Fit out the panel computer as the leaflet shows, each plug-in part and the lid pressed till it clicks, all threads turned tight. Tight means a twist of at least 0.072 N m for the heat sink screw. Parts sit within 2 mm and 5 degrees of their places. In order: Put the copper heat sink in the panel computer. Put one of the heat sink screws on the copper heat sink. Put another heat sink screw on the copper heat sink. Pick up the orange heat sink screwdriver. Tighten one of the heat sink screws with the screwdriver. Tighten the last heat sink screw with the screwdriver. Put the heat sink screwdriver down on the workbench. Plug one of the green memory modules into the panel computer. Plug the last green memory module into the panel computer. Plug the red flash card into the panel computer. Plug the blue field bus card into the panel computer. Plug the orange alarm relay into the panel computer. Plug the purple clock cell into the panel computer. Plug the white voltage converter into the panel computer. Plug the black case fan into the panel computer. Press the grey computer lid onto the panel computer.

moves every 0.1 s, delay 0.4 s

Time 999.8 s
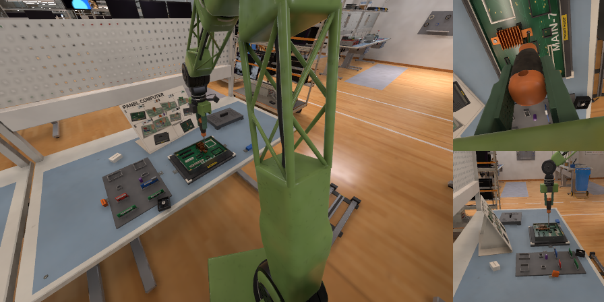C542 R467608410500600500569500428031e509479325

hold
hold
R500506500500516500500
R500506500500531500500
R500506500500536500500
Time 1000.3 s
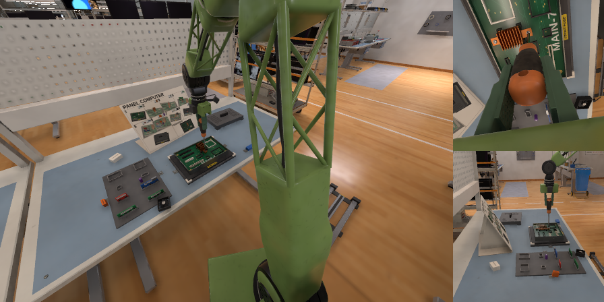C542 R467608410500600500563500423031e509479325

R500506500500537500500
R500506500500537500500
R500506500500537500500
R500506501500538500500
R500506501500538500500
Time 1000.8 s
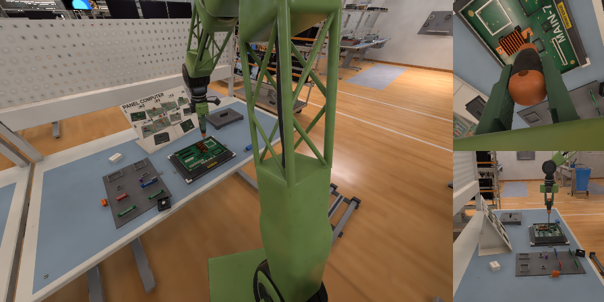C542 R467608410500600500533500406031e509479325

R500506500500537500500
R500506500500537500500
R500506500500537500500
R500506501500536500500
R500506500500527500500
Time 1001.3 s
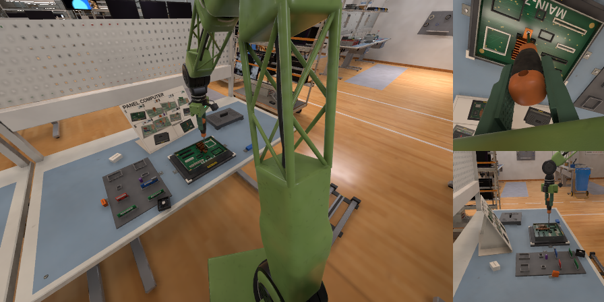C542 R467608410500600500466500406031e509479325

R500506500500518499500
R500506500500514499500
R500506501500513500500
R500506501500513500500
R500506501500515499500
